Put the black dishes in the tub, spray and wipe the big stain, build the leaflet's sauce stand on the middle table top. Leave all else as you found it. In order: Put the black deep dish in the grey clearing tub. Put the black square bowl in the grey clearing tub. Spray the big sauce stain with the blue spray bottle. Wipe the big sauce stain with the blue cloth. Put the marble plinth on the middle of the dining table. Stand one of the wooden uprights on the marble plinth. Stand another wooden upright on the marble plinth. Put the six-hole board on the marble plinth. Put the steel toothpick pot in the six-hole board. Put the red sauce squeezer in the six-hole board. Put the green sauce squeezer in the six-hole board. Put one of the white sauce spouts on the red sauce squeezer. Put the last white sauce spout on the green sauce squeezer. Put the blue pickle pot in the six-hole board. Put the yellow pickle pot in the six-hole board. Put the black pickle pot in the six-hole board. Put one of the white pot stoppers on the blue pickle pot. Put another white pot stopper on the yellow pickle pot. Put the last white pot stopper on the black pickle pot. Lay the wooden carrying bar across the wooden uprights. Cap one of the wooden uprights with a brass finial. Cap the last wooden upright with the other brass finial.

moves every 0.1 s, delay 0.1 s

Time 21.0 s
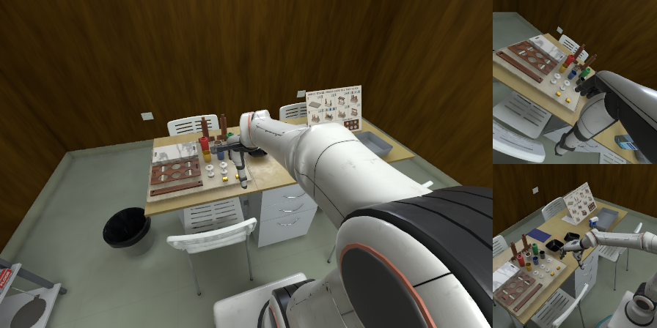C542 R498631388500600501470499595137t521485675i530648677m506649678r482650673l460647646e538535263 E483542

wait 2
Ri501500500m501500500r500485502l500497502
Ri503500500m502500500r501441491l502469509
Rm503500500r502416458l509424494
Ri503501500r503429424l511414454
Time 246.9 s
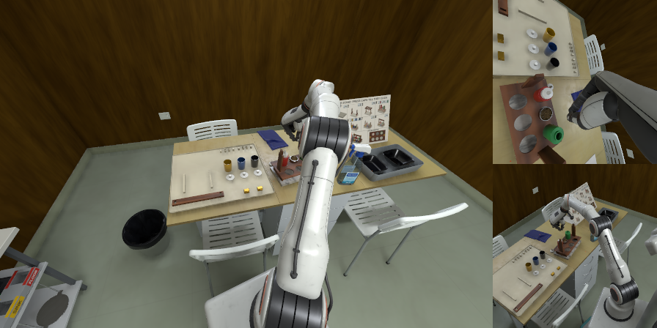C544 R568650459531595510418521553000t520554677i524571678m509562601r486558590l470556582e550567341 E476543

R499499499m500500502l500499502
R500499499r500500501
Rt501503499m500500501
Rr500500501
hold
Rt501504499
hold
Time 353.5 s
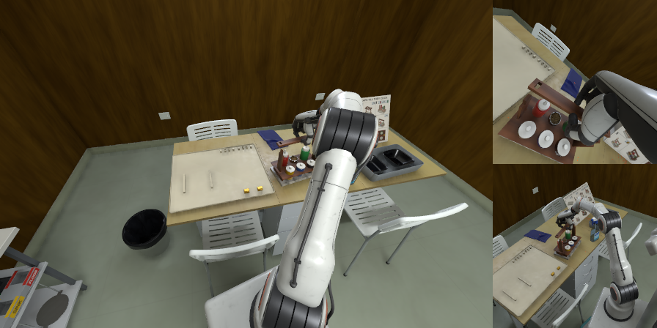C544 R574648451500600501464499593012t525543654i525588656m509564589r486561579l469559572e553557329 E476543

hold
R499499499
hold
R499499499499500500500
R498499498
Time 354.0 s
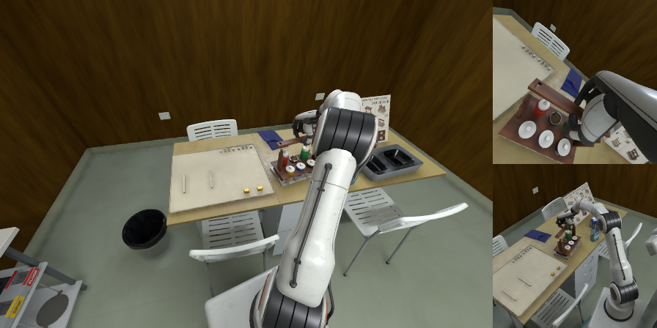C544 R573648451500600501464499593012t525543654i525588656m509564589r486561579l469559572e553556329 E476543

hold
R499498498
hold
hold
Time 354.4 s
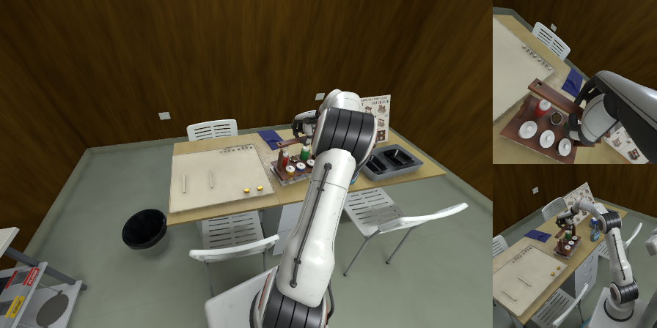C544 R573648451500600500464500593012t525543654i525588656m509564589r486561579l469559572e552557329 E476543

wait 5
R501499494505499502500
R502499489510499504500
R504499485513500505500
R505500484514500506500
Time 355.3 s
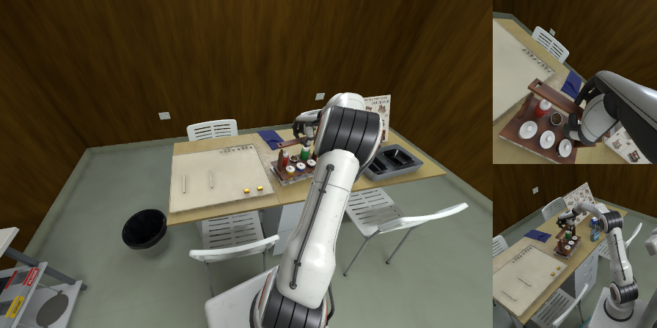C544 R573648449497600507463492593012t525543654i525588656m509564589r486561579l469559572e553554326 E476543

R505501486513500505500
R504500489511500504500
R503500492508500503500
R501499495504500502500
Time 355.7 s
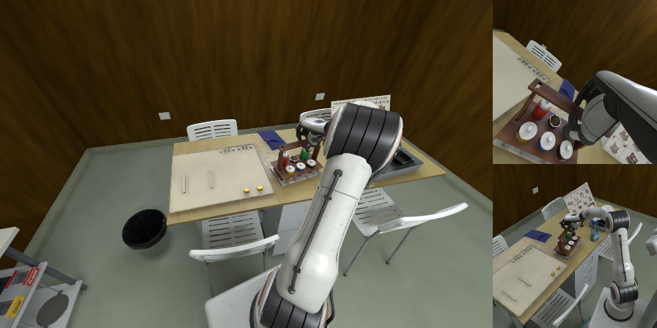C544 R575649445490596526464472589012t525543654i525588656m509564589r486561579l469559572e554550319 E476543

R500502497502500501500
R499504499500500501500
R499505500
R498502501
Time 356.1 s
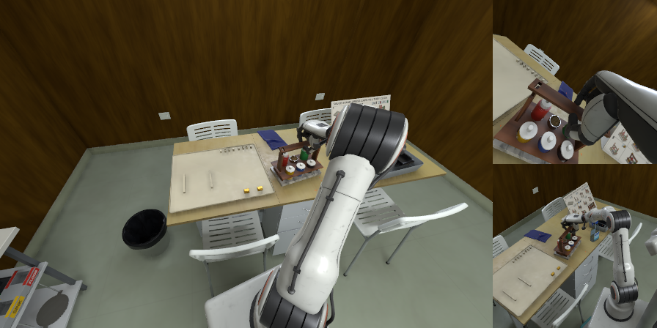C544 R576650444488595530465468588012t525543654i525588656m509564589r486561579l469559572e555550319 E476543

R498501502
R498500503
R498500503499500499500
R498500502496500498500
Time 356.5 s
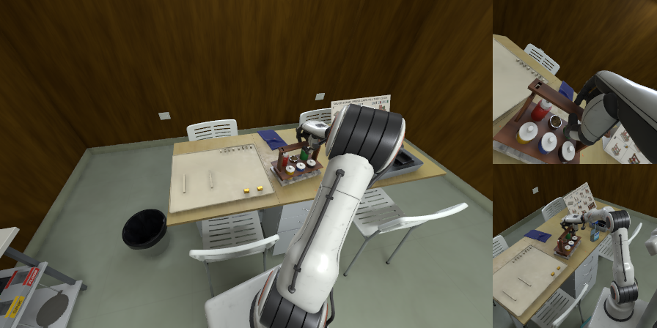C544 R575651445488595530465468588012t525543654i525588656m509564589r486561579l469559572e555551320 E476543

R498500502493500497500
R498501502490500496500
R498501501489500495500
R499501501489500495500
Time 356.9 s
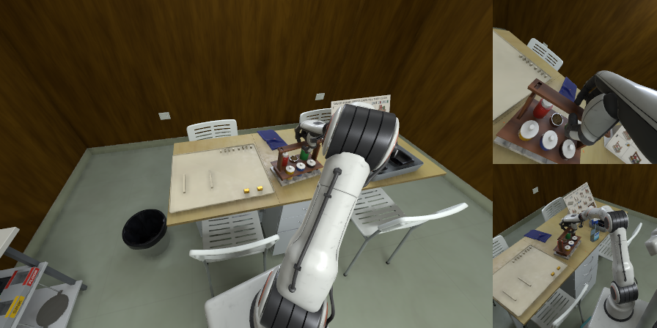C544 R574652446492598520464478591012t525543654i525588656m509564589r486561579l469559572e554552322 E476543

R499501500490500496500
R500501499491500496500
hold
hold
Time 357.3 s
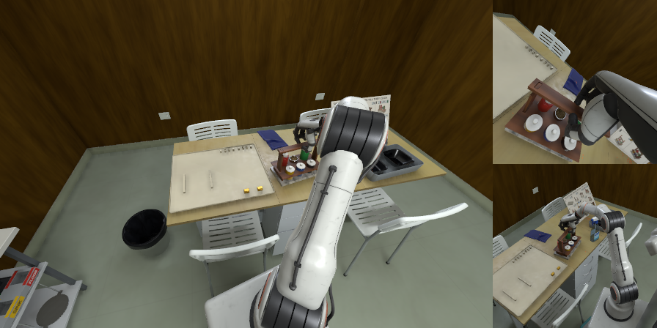C544 R575653445498600504463495593012t525543654i525588656m509564589r486561579l469559572e553554326 E476543

hold
hold
R499502499499500499500
R499505498498500499500t501514495i503485493
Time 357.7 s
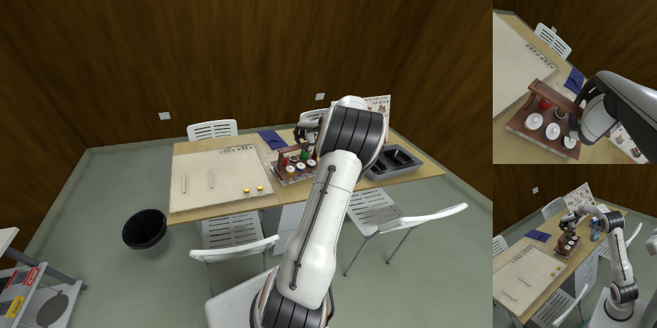C544 R575653445499600503463497593012t525543654i525588656m509564589r486561579l469559572e553554326 E476543

R499506498
R500504499
R500503499
R500502499
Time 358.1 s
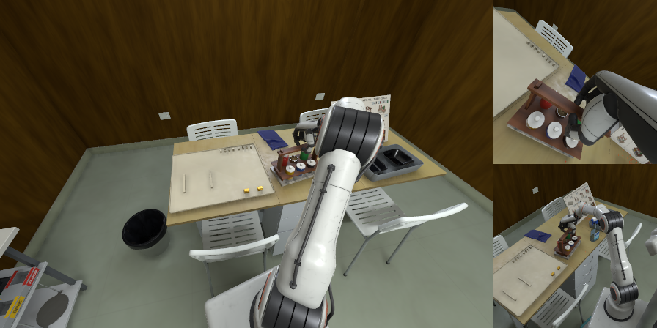C544 R575656445499600501463498593012t525543655i525588656m509564589r486561579l469559572e553555327 E476543

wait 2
Rt500507498i501492497
Rt500500501i500499500
Rt500499500i500501500
Rt500498500i500502500
Rt500498499i500502499
Rt500498500i500502500
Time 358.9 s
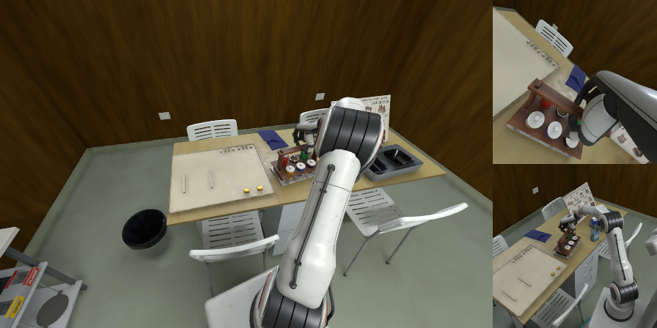C544 R575657445500600502463498593015t525541655i525590657m509564589r486561579l469559572e554555327 E476543

Rt499495500i499507500m500499506r500498505l501498505
Rt499496500i499505500m500499508l500498505
Rt499498500m500499508r500497510l501498508
Rm500500509l501498506
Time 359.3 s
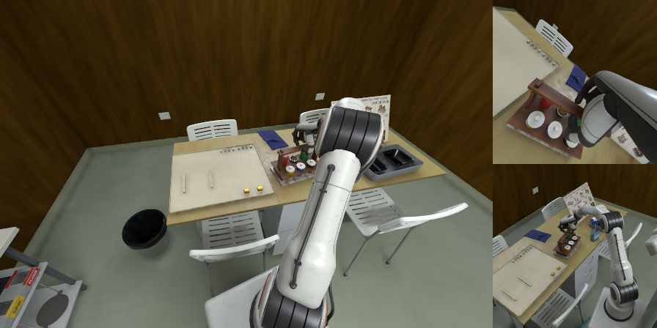C544 R575657445499600502463498593022t524537655i524596657m509563594r486559584l469557576e554555327 E476543

Rm500499508r500500505l500500504
Rr500500503l500500502
R499492498m500500503r500500503l500500503
R498479498500501500500l501500502
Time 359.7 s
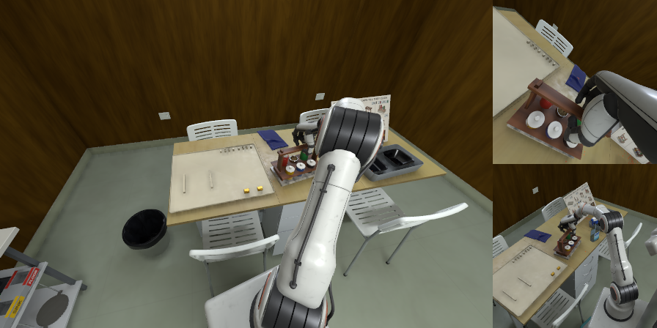C544 R575657445499600502463498593021t524537655i524596656m509562604r486558591l469556582e554555327 E476543

R493471497500505500500m500500501l501500502
R483475494499511500500r500499501l501499501
R476483491498516499500
R474489491498518499500
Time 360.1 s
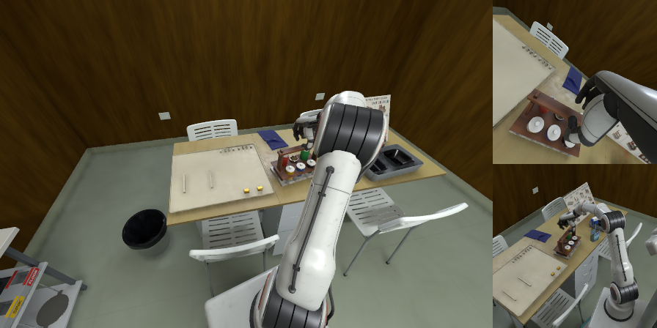C544 R572648444499600501471499596021t524537655i524596656m509562605r486557593l470556584e550551322 E476543

R474492491498518499500
R474494491498517499500
R473496492498517500500
R474499492498517500500
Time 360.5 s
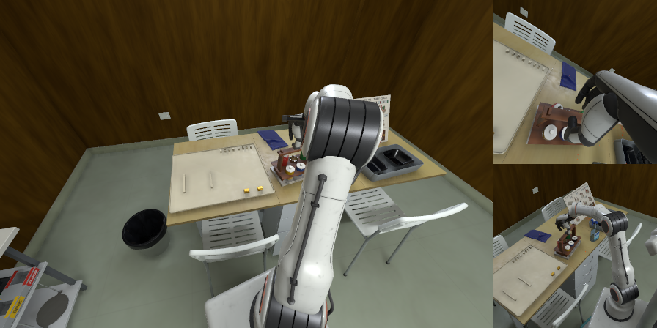C544 R560644440500600498498502600021t524537655i524596656m509562605r486557594l470555585e541544314 E476543

R474501491498517500500
R474502491499517499500
R474505492499518499500
R473509491499518500500
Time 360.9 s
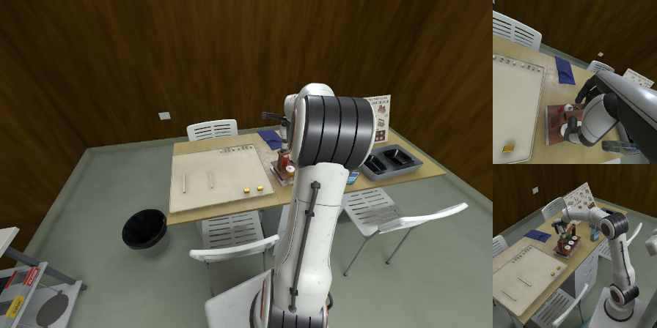C544 R549645436498600497525504597021t524537655i524596656m509562605r486557594l470555585e535541310 E476543

R473512490498518500500
R472514489499518500500
R472517488499518500500
R473521486500518499500
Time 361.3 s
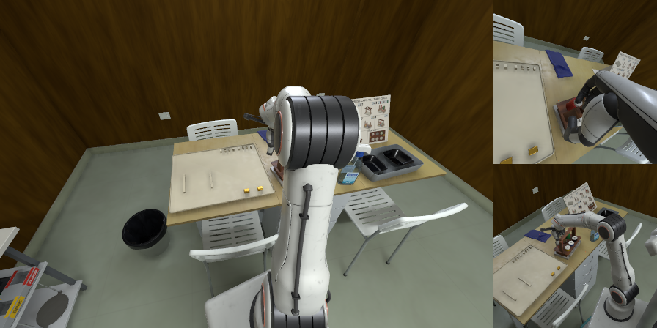C544 R537649432497600496550505586021t524537655i524596656m509562605r486557594l470555585e529541309 E476543

R474523485500518499500
R474526483500518499500
R474528482500518499500
R474530480500518499500
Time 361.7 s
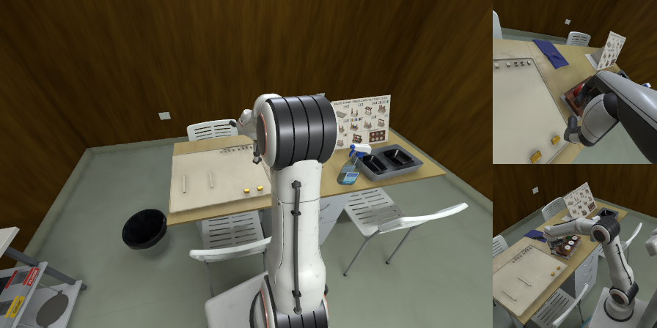C544 R525660426497600498572504569021t524537655i524596656m509562605r486557594l470555585e523543313 E476543

R475531479500518499500
R477532477500518499500
R478533476500518499500
R479531476500517499500
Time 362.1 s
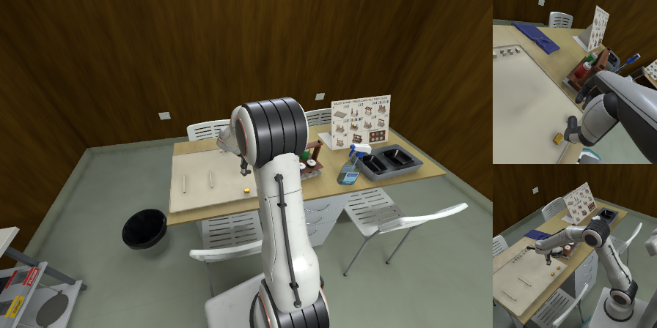C544 R514674417498600500589502546021t524537655i524596656m509562605r486557594l470555585e515547319 E476543

R482527478500515499500
R487520483500510499500
R492513489499506500500
R497505495499503500500
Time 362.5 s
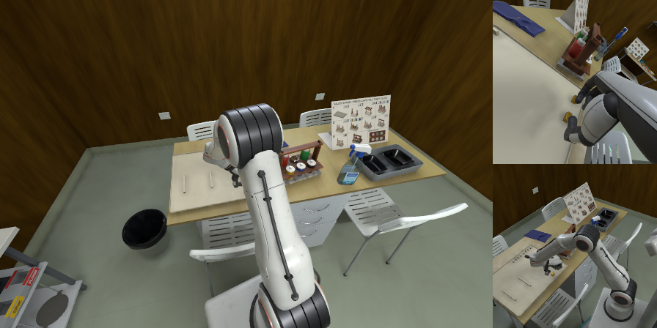C544 R507686408501600501597499525021t524537655i524596656m509562605r486557594l470555585e508553324 E476543

hold
hold
hold
hold
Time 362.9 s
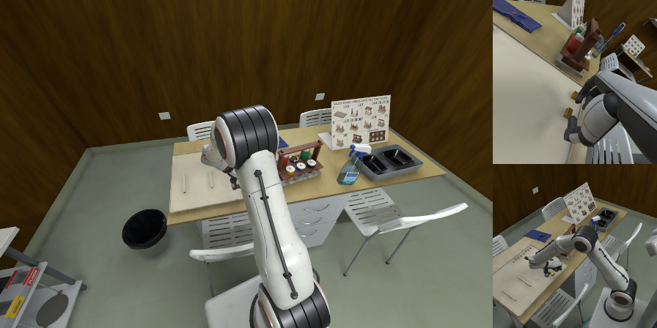C544 R506687407501600500597499523021t524537655i524596656m509562605r486557594l470555585e506554325 E476543

R501499500
hold
R501499500
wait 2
R502510499
R503519499
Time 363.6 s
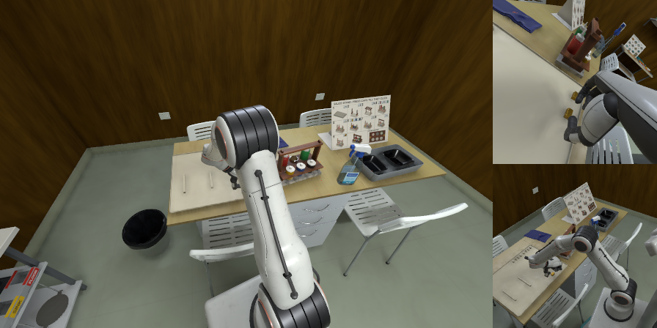C544 R506688407501600500597499523021t524537655i524596656m509562605r486557594l470555585e507554325 E476543

R503520499
R502514499
R501507499
hold
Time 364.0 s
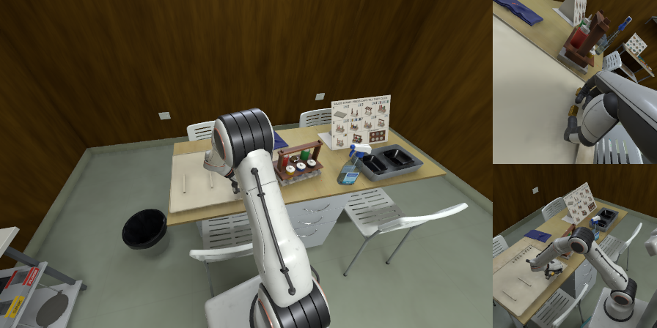C544 R507696407501600500597499523021t524537655i524596656m509562605r486557594l470555585e505557329 E476543

hold
hold
Rt501505500i501495500
hold
hold
